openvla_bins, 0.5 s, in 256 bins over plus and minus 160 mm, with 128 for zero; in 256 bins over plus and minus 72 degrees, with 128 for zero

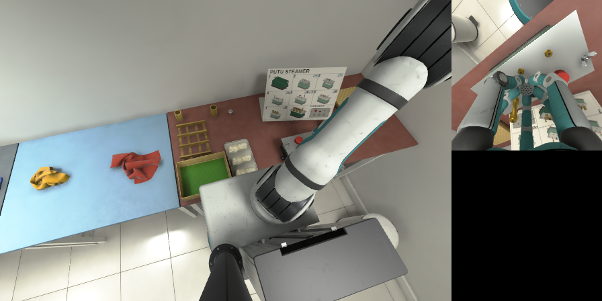R 452 -44 868, -1 43 90, -27 -87 41, 22, tips 0 -20 147, 18 -6 147, 11 15 147, -11 15 147, -19 -6 146. Base. Camera 936, 0 -43 -90

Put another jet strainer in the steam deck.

136 143 142 128 128 129 12 128 128 128 128 128 128 128 128 128 128 128 128 128 128 128 128 128 128
